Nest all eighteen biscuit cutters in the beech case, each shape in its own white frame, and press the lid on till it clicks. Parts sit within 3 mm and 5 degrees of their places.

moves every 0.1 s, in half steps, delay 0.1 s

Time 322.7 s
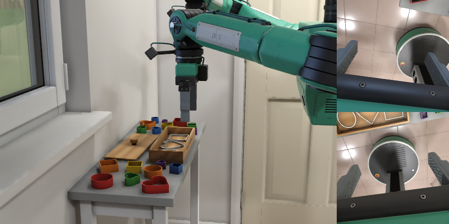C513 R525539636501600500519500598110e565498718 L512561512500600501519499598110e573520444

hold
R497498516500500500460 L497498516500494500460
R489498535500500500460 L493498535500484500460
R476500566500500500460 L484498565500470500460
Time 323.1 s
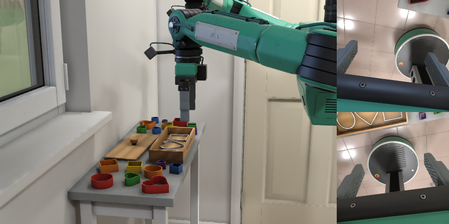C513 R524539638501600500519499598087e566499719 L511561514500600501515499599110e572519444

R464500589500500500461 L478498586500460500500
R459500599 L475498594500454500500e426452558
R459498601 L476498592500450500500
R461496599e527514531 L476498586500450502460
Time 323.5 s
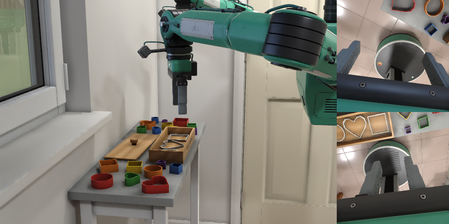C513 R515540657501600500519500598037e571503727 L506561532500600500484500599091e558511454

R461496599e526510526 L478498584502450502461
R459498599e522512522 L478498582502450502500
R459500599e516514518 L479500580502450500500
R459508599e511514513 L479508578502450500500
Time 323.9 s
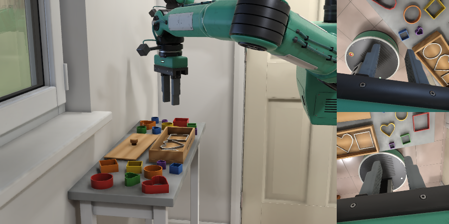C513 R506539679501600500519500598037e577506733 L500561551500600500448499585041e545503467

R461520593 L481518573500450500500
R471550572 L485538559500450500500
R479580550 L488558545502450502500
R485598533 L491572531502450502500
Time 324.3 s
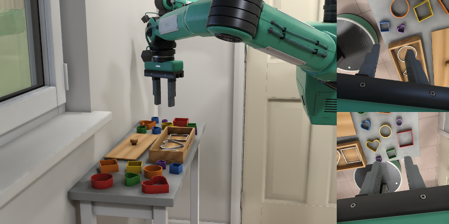C513 R498548697501600500519500598037e580510736 L496568566500600500419500559041e535499481

R490602521 L494578522500450500500e473518532
R495606514 L497584516500450500500e475522528
R497606510 L499586512500450502500e478528522
R497606506500500502500 L501590508502450502500e478536522
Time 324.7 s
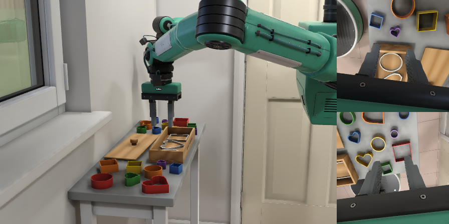C513 R496571702501600500519500598037e581520739 L494586570500600500403500525041e529504488

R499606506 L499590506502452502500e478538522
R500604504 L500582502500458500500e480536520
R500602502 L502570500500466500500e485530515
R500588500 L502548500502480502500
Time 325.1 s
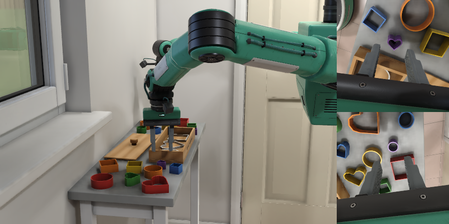C513 R495595703501600500519500598037e581530740 L494605572500600500400500491041e525511492

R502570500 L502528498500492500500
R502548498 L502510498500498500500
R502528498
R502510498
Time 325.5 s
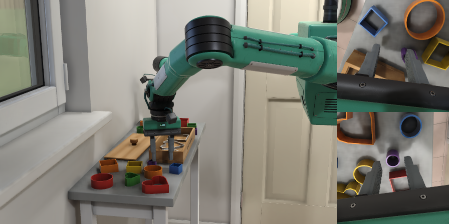C513 R495609703501600500519500598037e580537739 L494611572500600501401500484041e523514494

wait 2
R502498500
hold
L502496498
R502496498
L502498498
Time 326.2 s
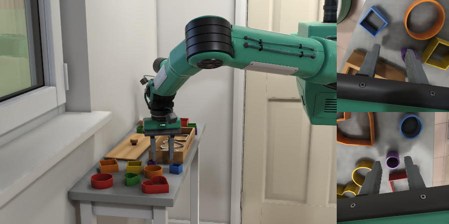C513 R495610703501600500519500598037e580538739 L494610572499600501401500484041e523514494

hold
hold
L484498503500504500492
L465496507500508500500
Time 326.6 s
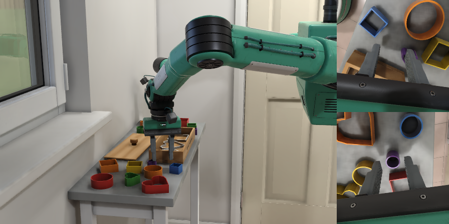C513 R495610703501600500519500598037e580538739 L493610572499600501401500485041e524514494

L461496506500508500500
L470498503500506500500
L484498503
hold
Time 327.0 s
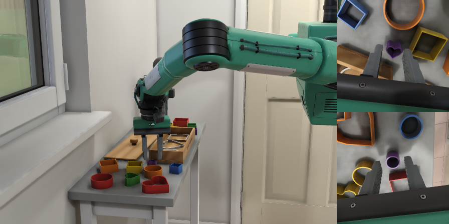C513 R495610703501600500519500598037e580538739 L486610573500600500401500490033e522516496

hold
hold
L500504498
L500512496
L502518496500498502500
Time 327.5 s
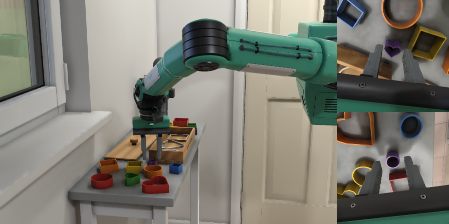C513 R495610703501600500519500598037e580538739 L485610573500600500401500490033e522516497

L502520498
L502514500
L502508500502500500487e497500506
Le497500506
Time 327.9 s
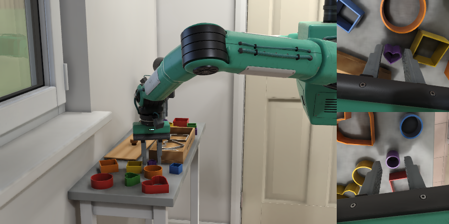C513 R495610703501600500519500598037e580538739 L485615573499600500401499489033e521519497

L502500498
hold
L502498498
L502482498500500500490
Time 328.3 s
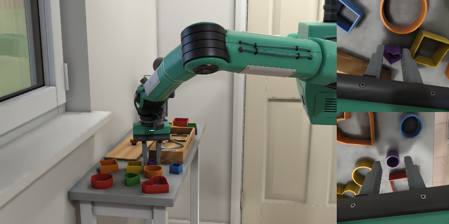C513 R495610703501600500519500598037e580537739 L485615573499600501401499489028e521518497

L502464500500504500500
L504446504500516500500
L507440511498530500500
L510448525498542500500e499478516
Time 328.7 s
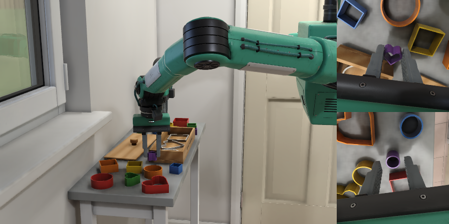C513 R495610703501600500519500598037e580537739 L486606573499600501400499497028e522515496

Re494496495 L517466538500550500500e491488529
L518480544500552500500e489494533
L520490546500552500500
L520496546500552500500
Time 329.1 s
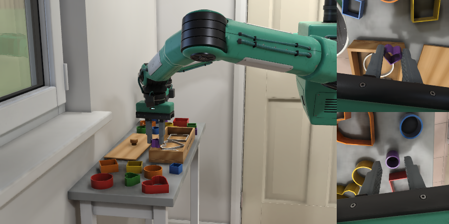C513 R495610703501600500519500598037e580537739 L489600582499600500406499535028e521511500

L520498546500552500500
L518498544502550500500
L518498542502550500500e489504537
L518498542500552500500
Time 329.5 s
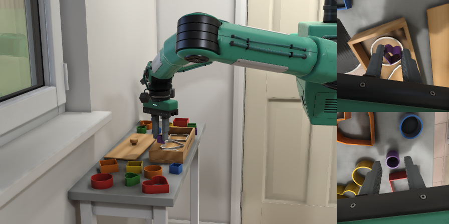C513 R495610703501600500519500598037e580537739 L493600592499600501427499568028e519513508

L518498544500552502500
L518500544500550502500
L518498544500550500500
L520498546500552500500e492506543
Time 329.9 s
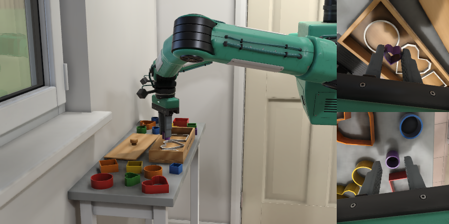C513 R495610703501600500519500598037e580537739 L496600602499600500459499591028e517514516

L520500546502552500500e492508545
L520502548502550500500e492514545
L520510548500550500500e494514548
L516526540500544500500
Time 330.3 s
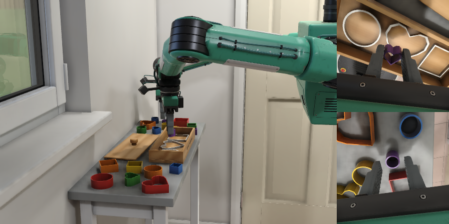C513 R495610703501600500519500598037e580537739 L500600613499600501497499600028e515515525

L514538527500534500500
L507534513502518500500
L502524502
L502512496
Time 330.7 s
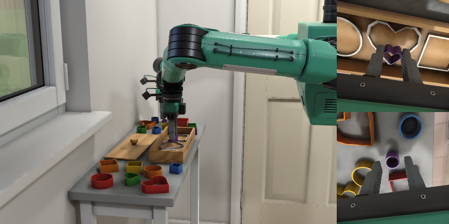C513 R495610703501600500519500598037e580537739 L502608619499600501518499598028e514520532

L502502498500500502500
L502498498
hold
hold
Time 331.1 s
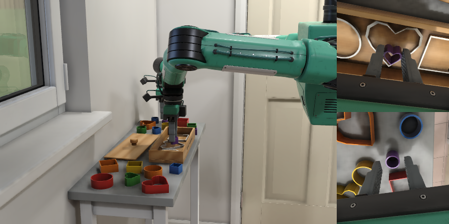C513 R495610703501600500519500598037e580537739 L502609618499600501518499598028e514521532

hold
R502500498 L500500498
R504504496 L498502500
R504508496 L496504500500500498500
R504508496 L496504500
R504508496 L496504498500498500500
